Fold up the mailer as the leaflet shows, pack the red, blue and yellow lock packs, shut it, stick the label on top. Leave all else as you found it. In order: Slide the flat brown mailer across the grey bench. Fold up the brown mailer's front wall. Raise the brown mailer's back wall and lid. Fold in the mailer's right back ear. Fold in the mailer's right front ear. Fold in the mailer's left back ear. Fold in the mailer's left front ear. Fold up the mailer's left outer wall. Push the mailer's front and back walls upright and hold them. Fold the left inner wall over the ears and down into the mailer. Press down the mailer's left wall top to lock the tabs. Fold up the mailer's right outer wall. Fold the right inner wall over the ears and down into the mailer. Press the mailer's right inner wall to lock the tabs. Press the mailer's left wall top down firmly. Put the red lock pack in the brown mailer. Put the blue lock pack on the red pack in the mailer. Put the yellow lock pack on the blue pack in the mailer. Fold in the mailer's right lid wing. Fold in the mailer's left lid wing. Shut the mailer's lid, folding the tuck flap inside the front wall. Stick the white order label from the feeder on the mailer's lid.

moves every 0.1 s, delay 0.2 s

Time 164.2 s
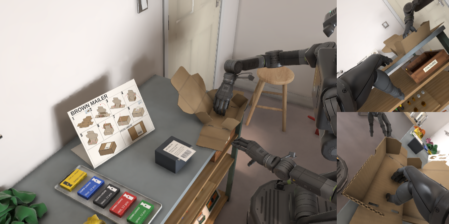C537 R572760608499600500456500410048t515519624i521582625m504582625r488584622l473585609e644722674 L583772539445566550549575455096t515512623i521394624m504394625r488393622l472395602e674742450

L481522525505490506500
L479510521
L482499514
L488488505499503498500
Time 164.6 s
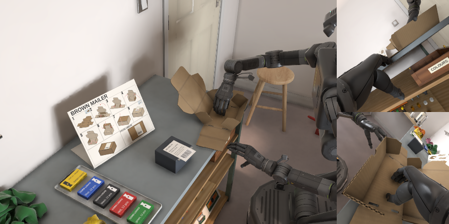C537 R572760608499600500456500410048t515519624i521583625m504582625r488584622l473585609e644722674 L577781548432557547547582468096t515512623i521394624m504394625r488393622l472395602e676754467

L491480499498506497500
L491476496496511496500
L489475496495514494500
L488475499494516494500m500497499
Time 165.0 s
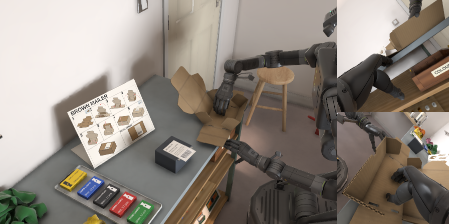C537 R572760608499600500456500410048t515519624i521583625m504582625r488584622l473585609e644722674 L573775549438560550547580462096t515512623i521394624m504396626r488393622l472395602e670754464

L488474503494516494500m499492499
L489476508494515494500m499491499
L492478511494514494500m499495499
L494479514494514495500e451476485
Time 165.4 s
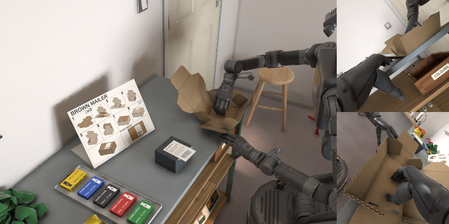C537 R572760608499600500456500410048t514519624i521582625m504582625r488584622l473585609e644721674 L570767549452568555544573448096t515512623i521394624m504394625r488393622l472395602e651745451

L496480516494514496500e453477490
L500483519495511497500m500501500e466488499
L503487521497507498500m501503501e480501508
L507491524i501497499
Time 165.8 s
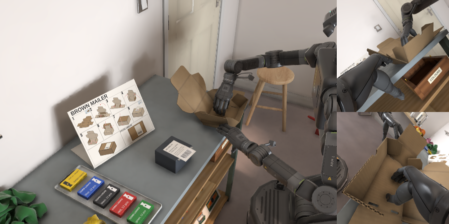C537 R572760608499600500456500410048t515518624i521582625m504582625r488584622l473585609e644722674 L568759555468576557537566434096t515512623i521397625m503390625r488393622l472395602e634737447

L507495521i501496499
L502499506i501495498m500501500
L496502489
L492507478500498501500
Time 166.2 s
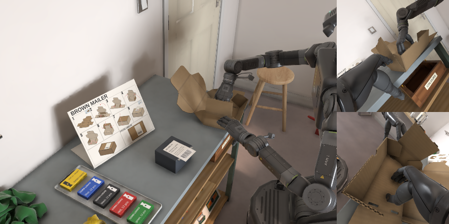C537 R572760608499600500456500410048t515518624i521582625m504582625r488584622l473585609e644722674 L570757562470576557536565433096t515512623i520397625m504393625r488393622l472395602e634742452

L492511476502495501500i501498499
L495515479503491502500i501499500
L497514480502487502500
L498506477496488497500i500501501
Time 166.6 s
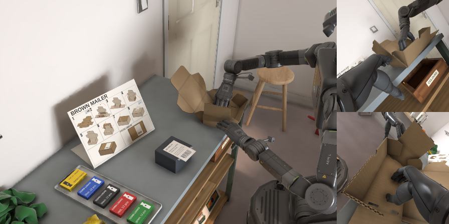C537 R572760608499600500456500410048t515518624i521582625m504582625r488584622l473585609e644721674 L567760553465574557539567437096t515512623i521392623m504394625r488393622l472395602e636737446

L497495472490490492500i500503501
L495487469486492489500
L496486469485493488500
L497491480489495492500
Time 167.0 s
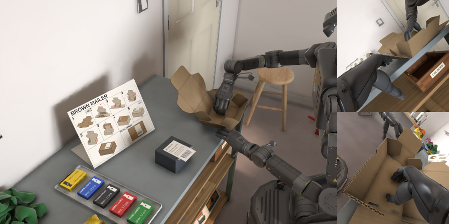C537 R572760608499600500456500410048t515519624i521582625m504582625r488584622l473585609e644722674 L567761544463580547550560438096t515512623i522394624m504394625r488393622l472395602e647742448

L498495492
hold
L500499501
hold
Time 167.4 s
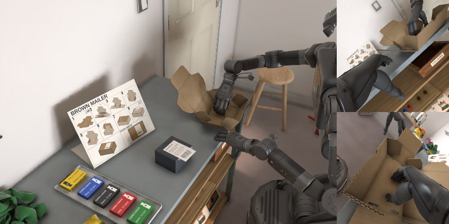C537 R572760608499600500456500410048t514519624i521582625m504582625r488584622l473585609e644722674 L566758536469588535559547434096t515512623i522394624m504394625r488393622l472395602e646740446

R502496502 L496492497497499497500t500495501i499510501m500506500r500506500l500504502
R502475502 L487478490492498492500t500489501i499516501m500511500r500511500l500508504
R501453502e492478506 L479463485487496488500t500488501i500514501m500512500r500512500l500508504
R500440502t500498500i500501500m500501500 L478457484486494486500t500487500i500512500m500512500r500512500
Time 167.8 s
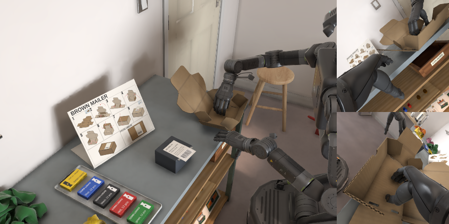C537 R572757609500600500456500410054t515513624i521582625m504582625r488584622l473585609e643720675 L564755534472591531562542433090t515507624i521405625m504400625r488399622l472400604e642739446

R501446505498504498500t500498500 L482455494487493486500t499488500i500512500m500512500r500512500l500506503e438487519
R501457510495509495500 L487452510489493488500t500488500i500511500m500512500r500512500l500509503e432492535
R501471515494514493500 L491448526490493489500t500488500i500512500m500512500r500512500l500514502e426490548
R500482518493517492500 L494447533491493491500t500489500i500510500m500512500r500512500l500514501
